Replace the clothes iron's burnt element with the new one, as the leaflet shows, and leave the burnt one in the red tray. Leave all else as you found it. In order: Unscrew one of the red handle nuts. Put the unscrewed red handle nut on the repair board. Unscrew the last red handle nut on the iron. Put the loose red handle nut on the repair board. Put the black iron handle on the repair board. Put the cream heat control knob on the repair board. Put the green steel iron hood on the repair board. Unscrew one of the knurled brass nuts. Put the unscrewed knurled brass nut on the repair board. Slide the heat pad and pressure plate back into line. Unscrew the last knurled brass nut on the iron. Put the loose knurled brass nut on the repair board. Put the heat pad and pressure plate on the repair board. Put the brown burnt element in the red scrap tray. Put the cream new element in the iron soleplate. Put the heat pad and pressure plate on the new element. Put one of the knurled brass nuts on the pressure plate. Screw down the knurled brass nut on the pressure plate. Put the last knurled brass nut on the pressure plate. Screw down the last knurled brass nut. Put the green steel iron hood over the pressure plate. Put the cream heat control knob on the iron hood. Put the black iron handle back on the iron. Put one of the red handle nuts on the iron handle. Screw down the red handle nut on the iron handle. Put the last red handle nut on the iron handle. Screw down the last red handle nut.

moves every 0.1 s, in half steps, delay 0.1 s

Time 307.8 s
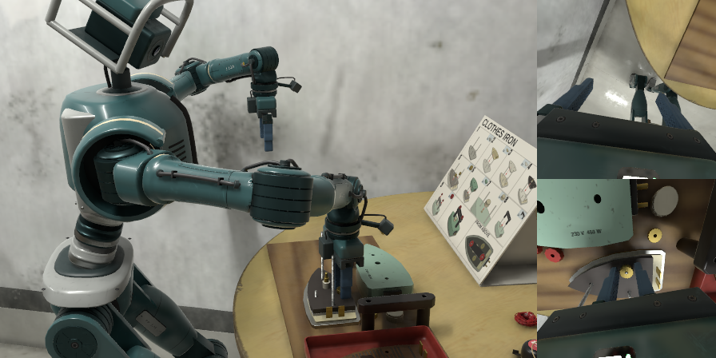C520 R532663522501600500528500404028e502584458 L493619637500600500511500401110e442583688

R501500502500390500500e501496502
R500500500500390500500
R500500500500390500500
R500500500500390500500e501496502
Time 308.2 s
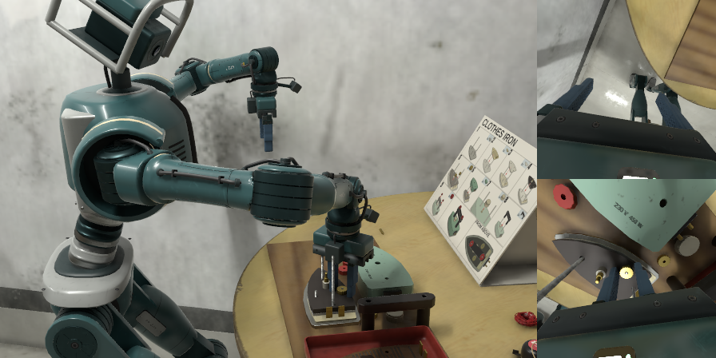C520 R533663522501600500588499452028e502583458 L493619637500600500511500401110e442583688

R500500500500390500500
R500500500502414499472
R500500500502458499500
R500500500
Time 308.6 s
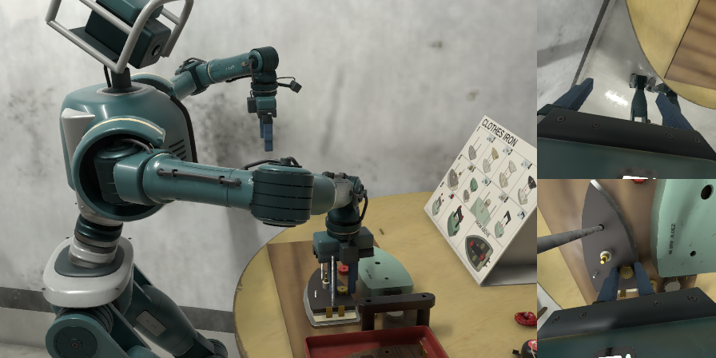C520 R532663522501600500596500526025e502583458 L493619637500600500511500401110e442583688

hold
R500500500500526500500
R500500500498570501500e501494502
R500500500498600501500
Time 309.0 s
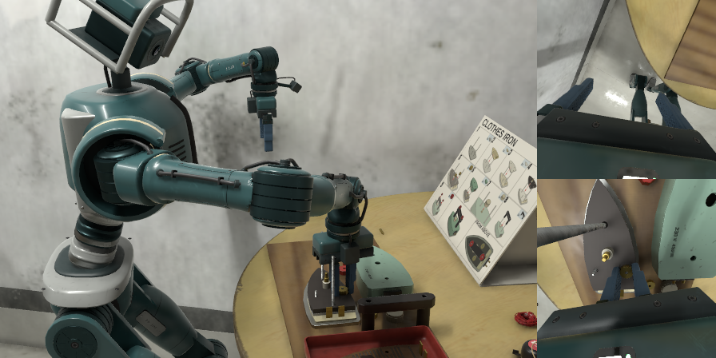C520 R532663522501600500597499524020e502584458 L493619637500600500511500401110e442583688

R500500500498608501500
R500500500500610500500e500500500
R500500500500612500500
R500500500500610500500
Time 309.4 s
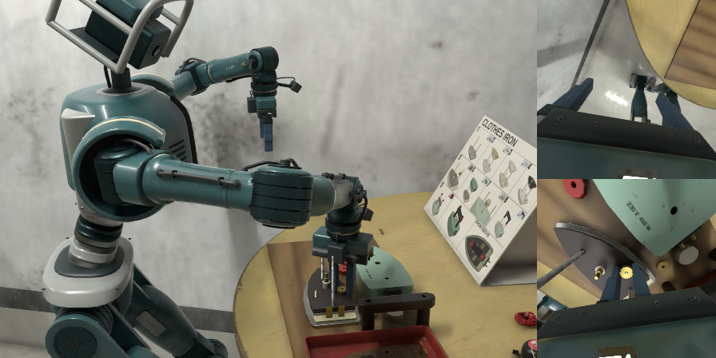C520 R532663522501600500585499448020e502583458 L493619637500600500511500401110e442583688

R500500500500610500500e500498500
R500500500500586500500
R500500500500542500500
hold
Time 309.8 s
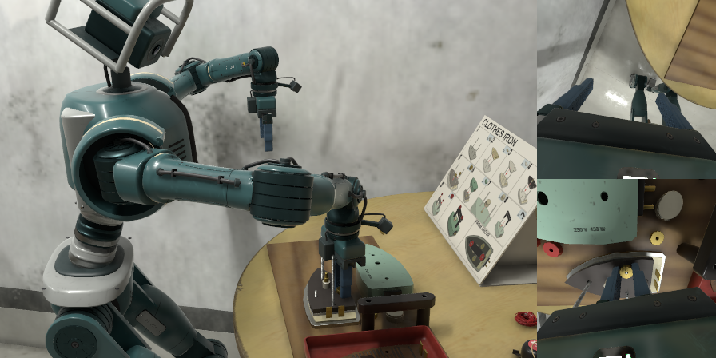C520 R532663522501600500526500403020e502583458 L493619637500600500511500401110e442583688

hold
R500500500501500502510
R500500500501500502508
hold
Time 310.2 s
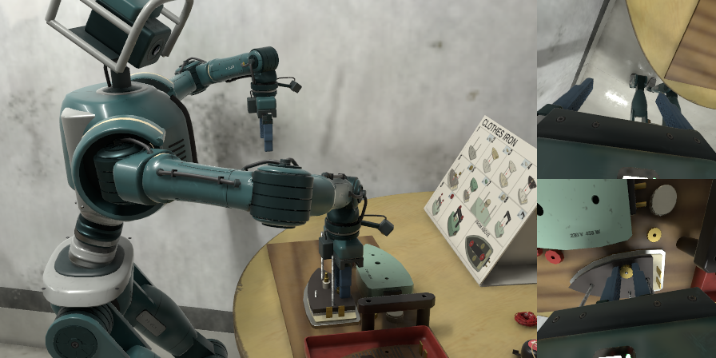C520 R532663522501600500521500402025e502583458 L493619637500600500511500401110e442583688

hold
R500500500499492498500
R500500500499454498500
R500500500500412500500e501498502
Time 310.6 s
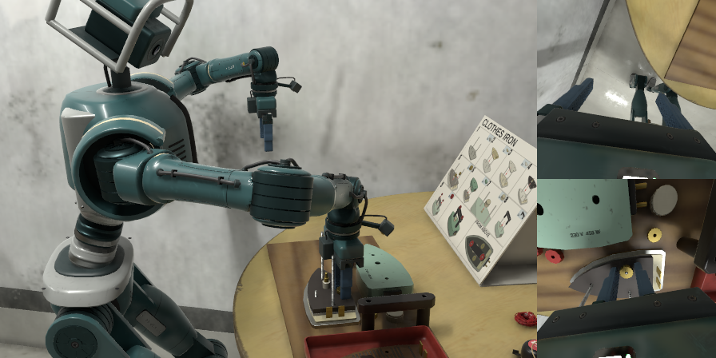C520 R532663522501600500523500403028e502583458 L493619637500600500511500401110e442583688

R500500500500392500500
R500500500500390500500
R500500500500390500500e500498500
R500500500500390500500
